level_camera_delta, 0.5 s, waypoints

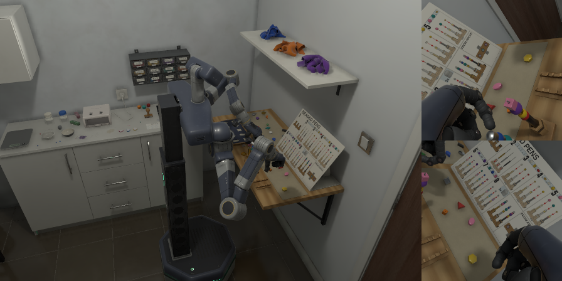R 294 996 1196, 0 100 0, 70 0 72, 13, tips 17 27 106, 18 66 108, 6 43 74, -10 40 66, -21 39 59. L 241 1046 1467, 0 100 0, -92 0 40, 5, tips 15 -33 105, 22 -62 108, 7 -44 73, -10 -41 65, -22 -39 59. Base. Camera 2062, 0 57 82, 100 0 0

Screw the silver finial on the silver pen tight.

R500500500i500500500m500500500r500500500l500500500 L500500500500500500495t503494499i498509498m500500500r500500500l500500500
